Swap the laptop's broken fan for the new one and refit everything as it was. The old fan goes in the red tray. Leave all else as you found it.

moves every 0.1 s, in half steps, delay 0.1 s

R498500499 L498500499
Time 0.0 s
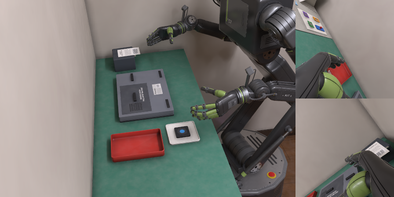C537 R499703634470514406405498530096t515488623i521606624m504606625r487607622l472604602e608722670 L532702510409509541540489591096t515512623i521394624m504394625r487393622l472396602e657715531

Rm500498500
Ri498500500m500481499r500489501l500498501
Ri496500500m500456485r500458494l502476507
Ri495500500m502445462r502437467l506446496
Rm502459456r503449447l507439468
Ri498500500m502482469r502477457l505461455
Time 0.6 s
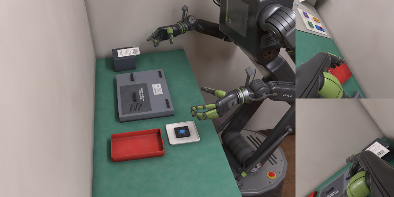C537 R500703634470514406405497530081t515488623i517606624m504561609r488563614l474577609e609722670 L532702510409509541540489591096t515512623i521394624m504394625r487393622l472396602e657715531

Rl501489465
Rm500499494r500500496l500501484
Rm500500495r500500498l500501494
Rr500501495l501500497 Lt507496501i500497499m500499500
Rr500501496 Lt537474501i501491496m500491499r500496499
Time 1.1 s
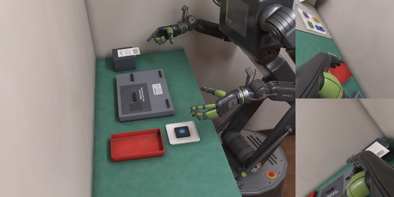C537 R500703634470514406405497530072t515488623i516605624m506543575r490540570l478539561e609722670 L532702510409509541540489591096t515512623i521394624m504394625r487393622l472396602e657715531

Rr500500498 Lt558443487i503475486m500478495r499487495l497496497
Rr500500499 Lt550418467i505470479m500461483r497472485l494491493
Lt510412453i505472478m500465479r496469480l490484486
Lt485439464i503484485r496479484l491484485
Lt480469481i501495495m501491491l494492492
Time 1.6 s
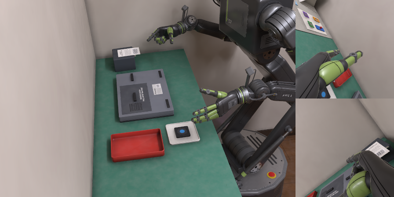C537 R500703634470514406405497530072t515488623i515605624m506544574r490540566l479539560e609722670 L532702510409509541540489591045t575417587i526362603m504352608r484362605l465386595e657715531

R497500501 Lt488490495i498503503m500498499
Lt496506505i493527521m500519514r500511509l499501501
Lt492521512i491559528m499574520r503553521l502523512
Lt483535511i493579519m501602486r506591498l510562506
Lt471543500i497562506m502580456r507585458l515575477
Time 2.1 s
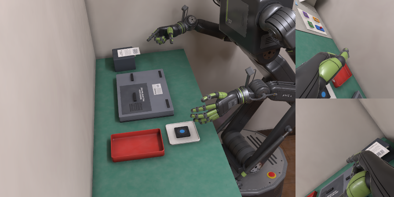C537 R499703634470514406405497530072t515488623i515605624m506544574r490540566l479539560e609722670 L532702510409509541540489591000t554412586i518399626m503398625r484392619l463396601e657715531

Lt473536494m502536457r505547450l512551457
Lt481523493i501511498l508518466
Lt492510497i500503499m501502493r500501492
Lt496503497i500503499m500500495r500500495l501500495
Lt498502499i500504499l500499496 B501503499
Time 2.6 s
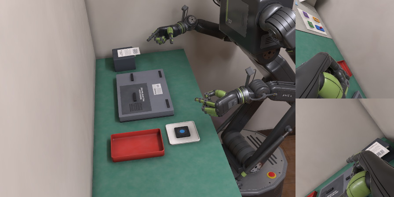C537 R499703634470514406405497530072t515488623i515605624m506544574r490540566l479539560e609722670 L532702510409509541540489591000t523454582i517448626m506457577r490460570l478462563e657715531

Lr500500497 B502512497
Li500501500 B505525494
L500502491 B508537491
B510546488
B511553486
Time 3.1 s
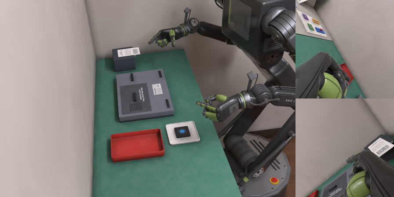C537 R502703625468514406405498532072t515488623i515605624m506544574r490540566l479539560e611722661 L532702500410509543542490590000t522456581i517452624m506456574r490460566l478461560e657715520

B512558485
B512559485
B512558485
B512554486
B510548487
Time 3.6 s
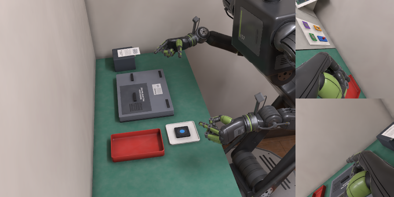C537 R507703601463514408407497537072t515488623i515605624m506544574r490540566l479539560e619722630 L531702475413509548547489588000t522456581i517453624m506456574r490460566l478461560e657715487

B508539490
B506528493
B503517496
hold
hold
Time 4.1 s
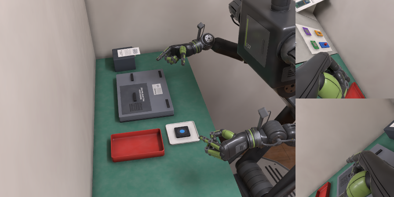C537 R510703584460514409408497540072t515488623i515605624m506544574r490540566l479539560e622722610 L529702458414509551550489586000t522456581i517453624m506456574r490460566l478461560e656715466

hold
hold
hold
hold
hold
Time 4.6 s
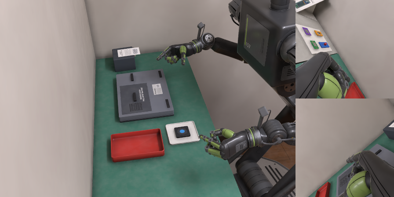C537 R510703585460514409408497540072t515488623i515605624m506544574r490540566l479539560e623722610 L530702458414509551550489586000t522456581i517453624m506456574r490460566l478461560e656715466

hold
R497498501t500503501i500497501e501498509 L496500507496504501500
R497496501t500512501i500489501e502496518 L495502515489508501500
Ri500489501e502496513 L492502523482514502500
Rt500512500i500487497 L490502530476518502500
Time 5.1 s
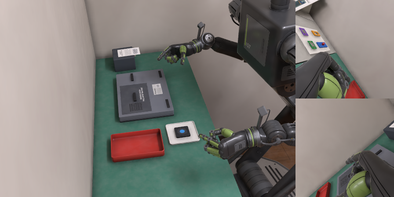C537 R510702585460514409408497540060t515495625i516597625m506544574r490540566l479539560e623721612 L529702461416511554553494584000t522456581i517453624m506456574r490460566l478461560e656714464

Rt500509496i500487489 L488502534472520503500
Rt500511489i500486483 L488502536471522505500
Rt501512483i501489486 L487502538471522505500
Rt501509486i501490493 L486504540470522502500
Rt501512492i501490499 L488504540470522502500
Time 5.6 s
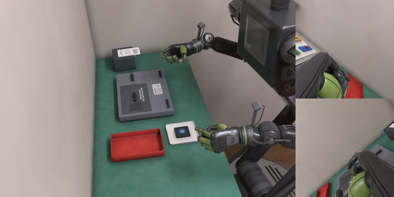C537 R510702585460514409408497540032t516514611i516576608m506544574r490540566l479539560e623721612 L527704471427524564568517571000t522456581i517453624m506456574r490460566l478461560e654708451

Rt501510497i501495500 L489502538469522504500
Rt500505499i501495500 L489502538469522504500
L488502540470524502500
L488502540472524503500
Rt500501500 L488502540472522503500
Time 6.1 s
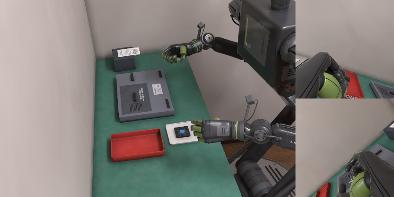C537 R510702585460514409408497540018t517523606i518567608m506543574r490540566l479539560e623721612 L525705480439540568579535550000t522456581i517453624m506456574r490460566l478461560e646702438

Rt501503500 L488500542469522504500
L487500544469524504500
Rt500500499i500498499 L488502542472524503500
Rt500504499i501494498m500500498r500500498l500501498 L489502543472522503500
Rt500501500i500498499m501500500r500500499l500500499 L489500543469522504500
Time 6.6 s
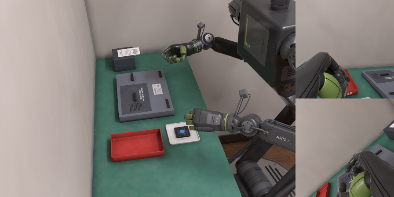C537 R510702585460514409408497540015t517525606i518566607m506543574r490540566l479539560e623721612 L522707492453559566586549517000t522456581i517453624m506456574r490460566l478461560e632695427

Rt500505499i500496498m500500498r500500498l500500498 L489500543469524504500
Rt500500501i499504501m500500502r500500501l500500501 L490502541470524502500
L492504542470522502500
Rm500500502 L491502544471522505500
L491502545471524505500
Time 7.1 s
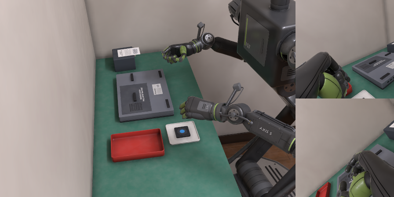C537 R510702585460514409408498540012t517528606i517566607m506543574r490540566l478539559e623721612 L520708503463575555584552485000t522456581i517453624m506456574r490460566l478461560e615689422

L491502545469524504500
L491502544469524504500
L491502544469522504500
L491502544472522503500
L493502540472522503500
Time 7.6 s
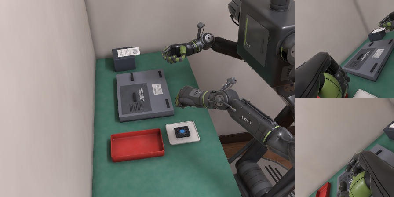C537 R510702585460514409408498540013t517528607i517567607m506543575r490540566l478539559e623721612 L517710514470587538576546454000t522456581i517453624m506456574r490460566l478461560e596687423

L494502536475520504500
L495502528482514502500
L496500518487508502500
L499498508493504502500
hold
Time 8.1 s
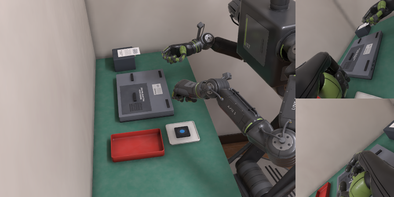C537 R510703585460514409408498540013t517528607i517567607m506543575r490540566l478539559e623721612 L516711521473593525568537437000t522456581i517453624m506456574r490460566l478461560e583686428

hold
hold
hold
R494500498506498500500e493500514
R489500496513498500500e483502530
R481502493522496499500e472502545
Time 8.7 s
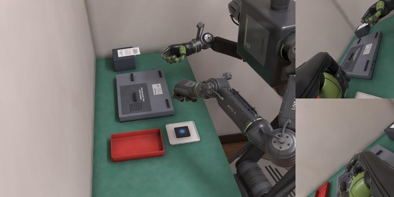C537 R509703585461517409408496539013t517528607i517567608m506543575r490540566l478539559e622721613 L516711521473593526567538436000t522456581i517453624m506456574r490460566l478461560e582686428

R475502492528496499500e460502554
R472502490534496499500e450502553
R470504490536494500500
R468504489536494500500
R468506489536494500500
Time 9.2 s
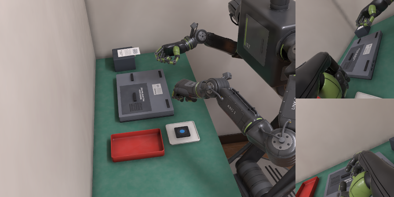C537 R502705582466542416406487532013t517528607i517567608m506543575r490540566l478539559e611722626 L516711521473593526568537436000t522456581i517453624m506456574r490460566l478461560e582686428

R470504488539494498500
R470504488539494498500
R470504488536494500500
R470504488536494500500
R469504485536494500500
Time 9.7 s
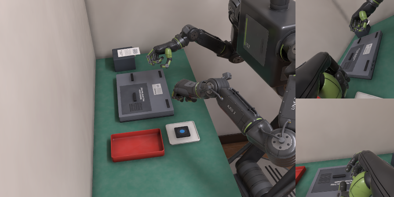C537 R494708580470569433404478520013t517528607i517567608m506543575r490540566l478539559e592724630 L516711521473593526568537436000t522456581i517453624m506456574r490460566l478461560e582686428

R469504485536494500500
R471504486536494500500
R471504486536496500500
R471506486536496500500 L502498501
R471506486539494498500
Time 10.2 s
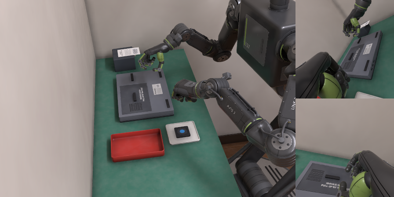C537 R486711577474587459404474507013t517528607i517567608m506543575r490540566l478539559e572722632 L516711521473593526568537436000t522456581i517453624m506456574r490460566l478461560e582686428

R473506486537494498500
R473506486536494500500
R475506485534494501500
R477504486530494500500
R484502490522496499500
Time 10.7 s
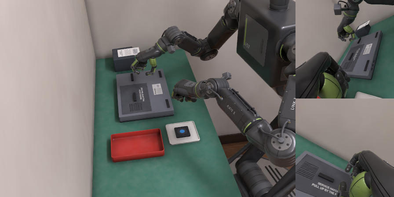C537 R478714574476596488403475493013t517528607i517567608m506543575r490540566l478539559e555717630 L516711521473593526568537436000t522456581i517453624m506456574r490460566l478461560e582686428

R489500494515498501500
R497500497
R500498500502500501500
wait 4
R503498499
R504498499
hold
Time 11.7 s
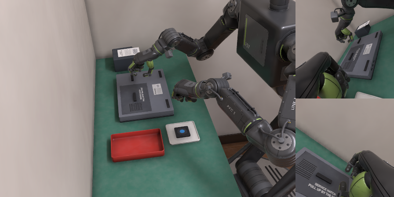C537 R475714574476597497404476489013t517528607i517567608m506543575r490540566l478539559e550715628 L516711521473593526568537436000t522456581i517453624m506456574r490460566l478461560e582686428

hold
hold
R502496501e490486518
R501496498e479464543
R500496500e472446558
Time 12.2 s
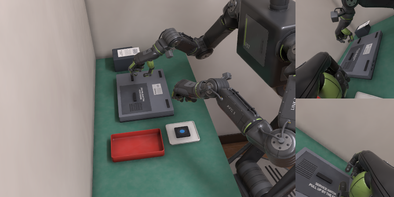C537 R476714573476597497404476489013t517528607i517567608m506543575r490540566l478539559e550714629 L516711521473593526568537436000t522456581i517453624m506456574r490460566l478461560e582686428

Re471438560
Re471436553
R502496501e472436545
Re474436540
Re476436534
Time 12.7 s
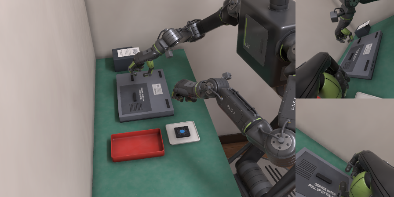C537 R476714573476597497404476489013t517528607i517567608m506543575r490540566l478539559e542698643 L516711521473593526568537436000t522456581i517453624m506456574r490460566l478461560e582686428

R503496499499498502500e478438528
Re480440523
Re481444517
Re483446513
Re482446509
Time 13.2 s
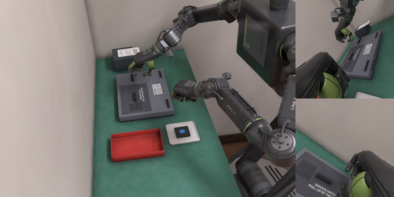C537 R476714573476597497404475489013t517528607i517567608m506543575r490540566l478539559e536682650 L516711521473593526568537436000t522456581i517453624m506456574r490460566l478461560e582686428

R500496500e484450505
Re484450503
hold
hold
hold
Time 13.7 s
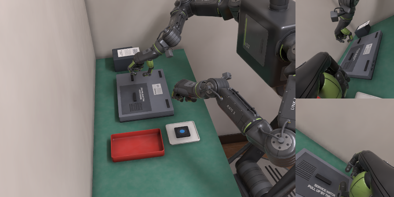C537 R476714574476597497404476489013t517528607i517567608m506543575r490540566l478539559e532670652 L516711521473593526568537436000t522456581i517453624m506456574r490460566l478461560e582686428

hold
R498512495500500494500 L494506513
R489528490501500490500e484500484 L481514530
R479546487501498484500e481508476 L469526548
R474558483503498478500e477516469 L460534562500498500500
R474564483504498476500 L454540573
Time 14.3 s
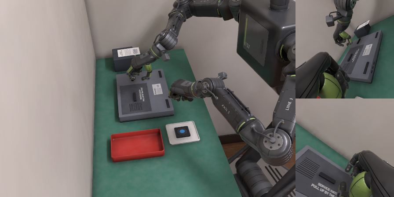C537 R473720572483599498402483488013t517528607i517567608m506543575r490540566l478539559e530671649 L512714527473593526568537436000t522456581i517453624m506456574r490460566l478461560e577690433

R476558483503498480500 L451544576500498500500e449536575
R485546488501500485500 L452550570e458532572
R494532492501500492500 L458550562501498503500e471528566
R499526496 L469542546e482522553
R501524498 L479532531
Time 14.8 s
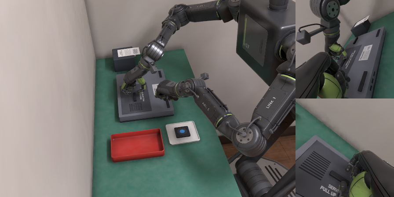C537 R468735568500600500401500487013t517528607i517567608m506543575r490540566l478539559e525675641 L498728546473593525569537437000t522456581i517453624m506456574r490460566l478461560e565699452

R503522499 L491524514
R503520499 L499520504
R503512499 L501520498
L501518498
L501510498
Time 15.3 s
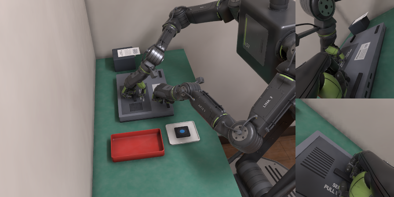C537 R468740568500600500401500487013t517528606i517567607m506543575r490540566l478539559e525678640 L495735550472593525568537437000t522456581i517453624m506456574r490460566l478461560e564703458

hold
hold
R501504498t501499501i500499501 L501512498
R499502497 L501518498
hold
R501502498i500500501
